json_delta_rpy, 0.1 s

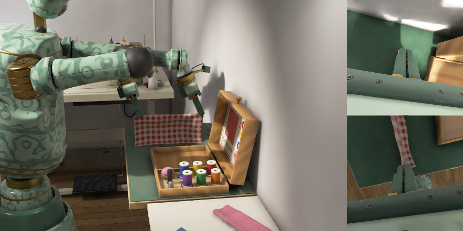R 424 -6 114, 28 -8 -96, -2 -100 8, 2. L 649 -14 114, 40 -5 -92, -2 -100 5, 2. Base. Camera 327 -1482 619, 14 93 -33, 99 -15 0

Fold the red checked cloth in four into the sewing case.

{"right": {"position": {"x": -0.1, "y": 10.4, "z": -9.1}, "rotation": {"roll": -1.5, "pitch": 0.1, "yaw": 0.0}, "grip": 0.00}, "left": {"position": {"x": -0.1, "y": 10.4, "z": -8.6}, "rotation": {"roll": -1.5, "pitch": 0.0, "yaw": 0.0}, "grip": 0.00}}
